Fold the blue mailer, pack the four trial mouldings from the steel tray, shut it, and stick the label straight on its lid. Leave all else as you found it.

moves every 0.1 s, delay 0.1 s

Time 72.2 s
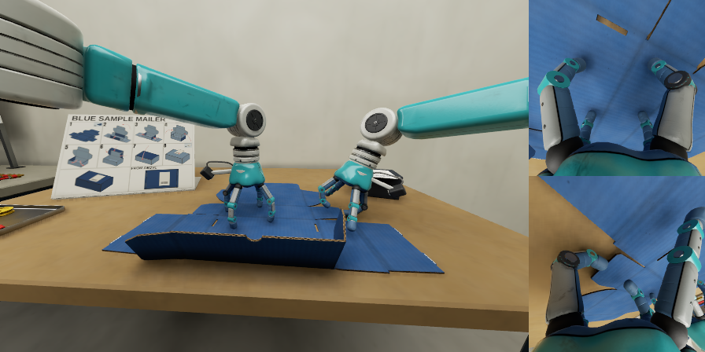C515 R543547352463593504408463509034t500476611i595500610m500523611r404500609e603486291 L489549349501600500410501543105t500560623i559500623m500442623r441500623e439481299 E500514

R495494499501500508500t500507497 Lm500497499
R495491499501500515500t500507497 Lm500497499
R496492500501499512500
Rt500506498 Lm500500501r501500500
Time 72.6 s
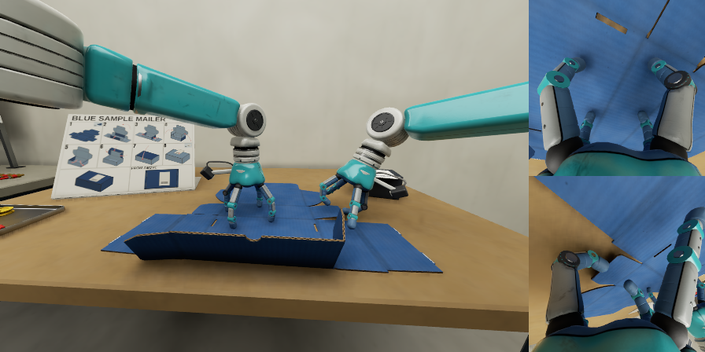C515 R543545352452588505413452509032t500478610i595500610m500523611r404500609e607488289 L489549350500600500410500543107t500560623i560500623m500439623r442500623e439481299 E500514

Lm500501500
R495499499500500501500t500503501
Rt500496503 Li495500502
Rt500494503 Lm500502501r500500501
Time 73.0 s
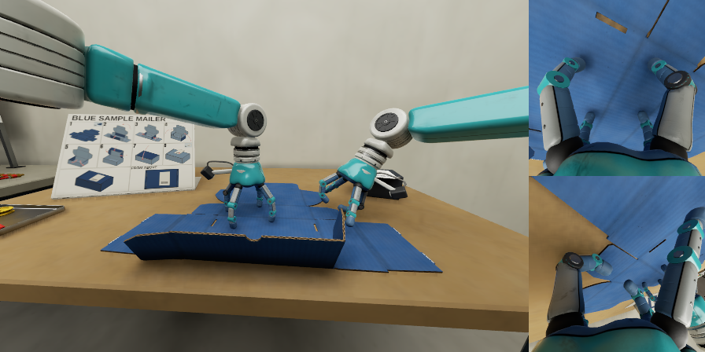C515 R541545351450586505414450508028t500482610i595500610m500523611r404500609e607488289 L489549350500600500410500543107t500559623i560500623m500439622r441500623e440481298 E500514

hold
Lm500503501
R500496500500500503500
R499491500501500510500
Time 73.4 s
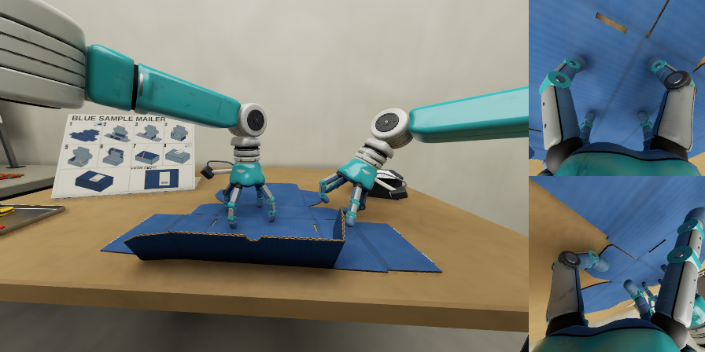C515 R541544351449586505415448508033t500477611i595500610m500523611r404500609e607489288 L489549350500600500410500543107t500559623i560500623m500439623r441500623e440481298 E500514

R498490500501500512500 Li495500501
R499494500 Lm500503501
Lr499500500
Lm500504501
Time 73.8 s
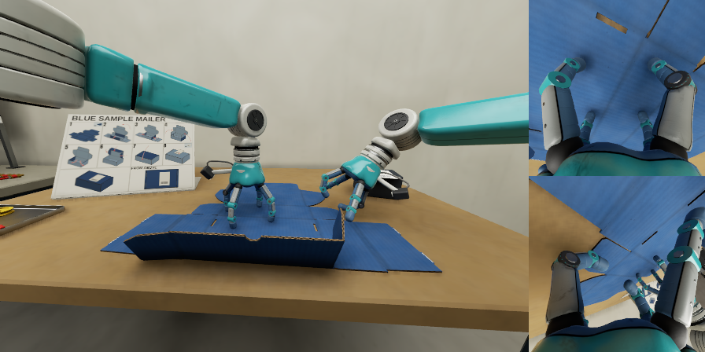C515 R541541351440580505421440507033t500477611i595500610m500523611r404500609e610491287 L489549350500600500410500543107t500559623i560500623m500439623r441500623e440481298 E500514

hold
R498496500500500501500
R494489501
R489484501500500502500
R485484502
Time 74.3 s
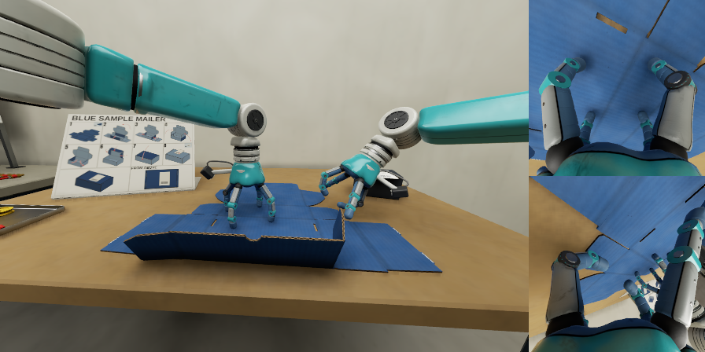C515 R538538352438579505422438507033t500477611i595500610m500523611r404500609e609490287 L489549350500600500410500543107t500559623i560500623m500440623r441500623e440481298 E500514

R481486502 Lm500505500r498500500
R477489503
R473494503e483495509
R470499503e480497510
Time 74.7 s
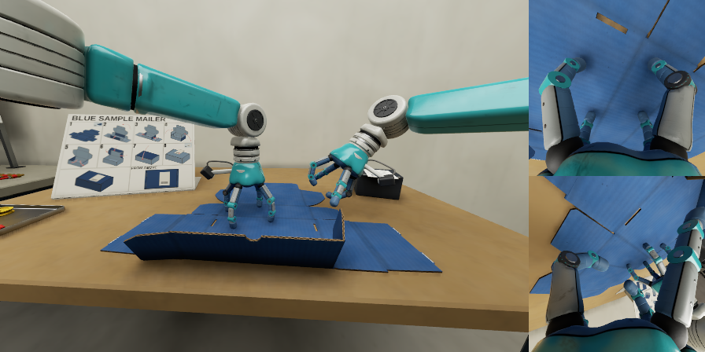C515 R530534353438578505422438507033t500477611i595500610m500523611r404500609e603488291 L489549349500600500410500543105t500559623i560500623m500441623r441500623e440481298 E500514

R469504503
R471509503 Li495500500m500503501
R474512503
R477516502 Lm500502501
